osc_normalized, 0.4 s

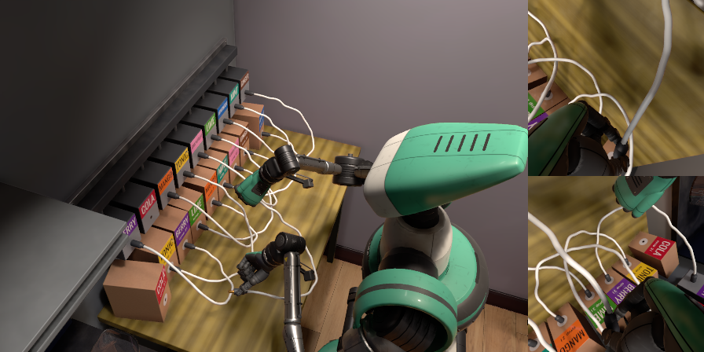R 497 -184 280, 60 -58 -56, 24 79 -56, 2, tips 18 35 124, 16 60 126, 6 45 62, -10 43 56, -22 42 51. L 436 55 133, 53 68 -51, -29 71 64, 4, tips 16 -33 124, 18 -59 126, 7 -45 63, -10 -43 56, -22 -42 51. Base. Camera 156 761 1264, 21 -70 -68, -96 -29 0

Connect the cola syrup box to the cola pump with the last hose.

[0.264, 0.514, 0.152, -0.012, -0.002, 0.211, 1.00, -0.010, 0.002, -0.001, -0.002, -0.004, -0.006, 0.000, 0.000, 0.000, 0.000, 0.000, 0.000, 0.000, 0.000, 0.000, 0.273, -0.007, 0.074, 0.149, 0.048, -0.175, 1.00, 0.009, -0.011, -0.005, 0.005, 0.016, -0.011, 0.000, 0.000, 0.000, 0.000, 0.000, 0.000, 0.000, 0.000, 0.000, 0.000, 0.000, 0.000]
